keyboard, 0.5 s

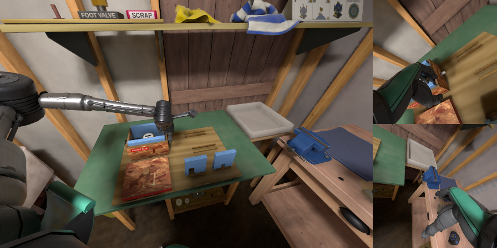R 529 296 122, 0 100 0, 36 0 93, 96, tips 15 -12 123, 21 106 124, 4 106 125, -13 107 122, -28 104 102. L -83 407 428, 0 100 -1, 22 0 -97, 44, tips 15 -18 124, 21 -77 126, 4 -77 125, -13 -76 121, -27 -79 109. Base. Camera 571, -1 62 79, 100 1 0

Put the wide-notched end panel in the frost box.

L> d87 f4 s65
